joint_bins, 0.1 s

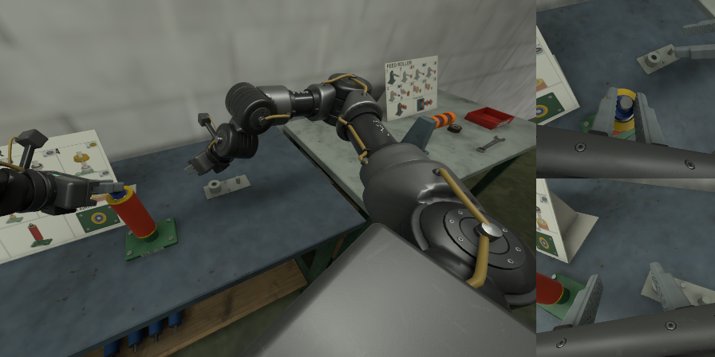R joints 92 42 -85 124 -68 -39 -35, 599 -183 188, 73 24 -64, 32 -95 0, 59. L joints 85 27 -64 107 -68 -16 -72, 590 19 235, 43 -61 -66, -82 -57 0, 21. Torso joints 747. Base. Head -39 44. Camera 116 -52 567, 56 -46 -69, -63 -77 0

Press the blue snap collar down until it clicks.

127 128 128 127 129 128 127 136 128 128 128 127 128 128 127 97 128 128 128 128 128 128
